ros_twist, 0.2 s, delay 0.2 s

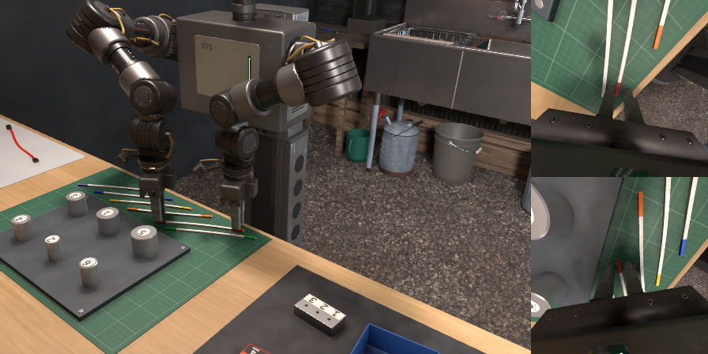R 470 46 879, 0 0 -100, -88 -48 0, 20. L 390 221 878, 0 0 -100, -95 -32 0, 16. Base. Camera 1181 798 1497, -75 -48 -46, -54 84 2

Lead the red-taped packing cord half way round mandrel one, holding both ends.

right_twist: {linear: {x: -0.001, y: 0.006, z: -0.014}, angular: {x: 0.00, y: 0.00, z: -0.02}}
right_gripper: {position: 0.020}
left_twist: {linear: {x: 0.003, y: -0.003, z: -0.013}, angular: {x: 0.00, y: 0.01, z: 0.02}}
left_gripper: {position: 0.016}
cmd_vel: {linear: {x: 0.000, y: 0.000}, angular: {z: 0.00}}
